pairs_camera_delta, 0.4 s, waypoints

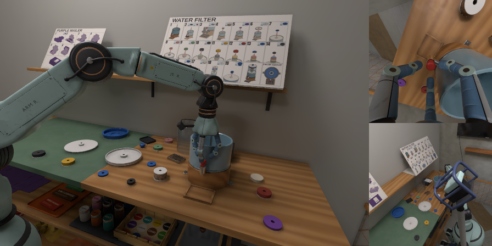R 70 118 715, -5 95 30, 34 -27 90, 39, tips 0 -27 146, 24 14 146, -24 14 146. Base. Camera 484, 5 -96 -29

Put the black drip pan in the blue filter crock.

position x=+1 y=-3 z=-1 grip=+3 thumb thumb_x=+0 thumb_y=+8 thumb_z=+0 index index_x=+8 index_y=+4 index_z=+0 middle middle_x=-8 middle_y=+4 middle_z=+0 | base forward=+0 left=+0 turn_left=+0.0
